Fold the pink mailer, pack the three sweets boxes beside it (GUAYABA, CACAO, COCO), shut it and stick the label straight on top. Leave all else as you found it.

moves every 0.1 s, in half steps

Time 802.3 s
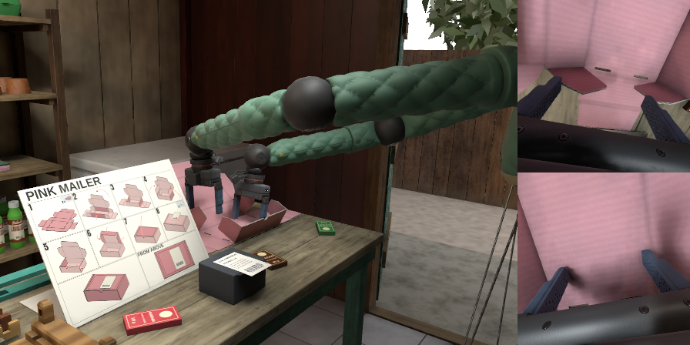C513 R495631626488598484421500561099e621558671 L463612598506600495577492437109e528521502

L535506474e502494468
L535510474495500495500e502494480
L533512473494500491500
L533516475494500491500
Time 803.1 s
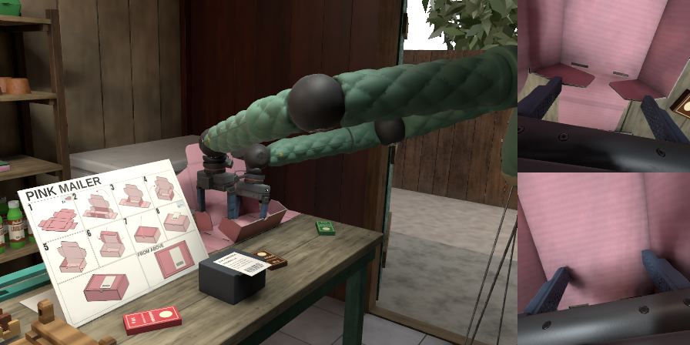C513 R495631626488598484421500561100e621558671 L471613592503600498577497437106e529519490

R510414492498516500500 L502534500
R519392487498530498472 L502532500500500502484
R525408494499536496500 L502534498502500502500
R526428501499538494497 L502532498504500503497
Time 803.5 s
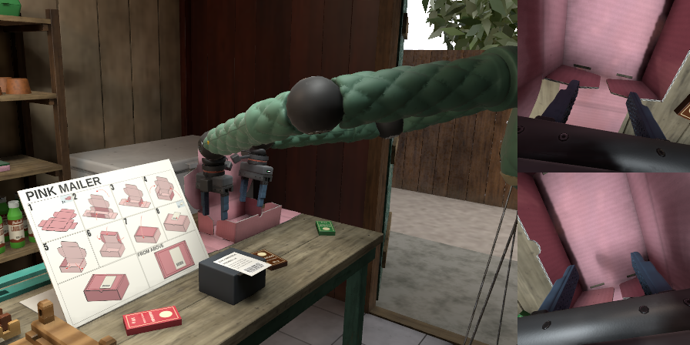C513 R498612625487598485433502574072e622551679 L470615592502600499577498437065e529520490

R527456517499540494500 L502536498502500502500
R531478530497540493500 L502536498501500504500
R533498540497540493500
R535502545497540493500
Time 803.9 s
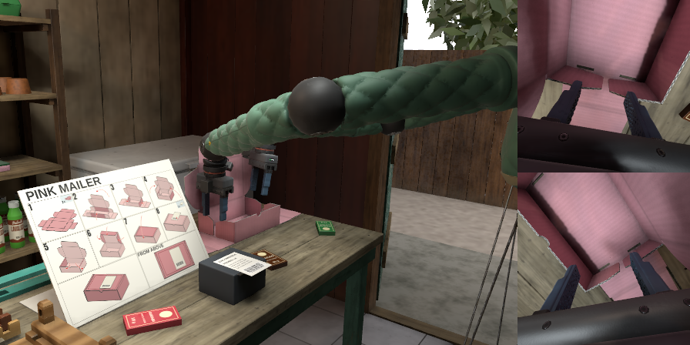C513 R504606630487598488457505590069e627550686 L470616593499600501577502437058e530520489

R535504545499538494500e528518527
R535502545499538494500
R535502543499538494500
R535502545499540494497
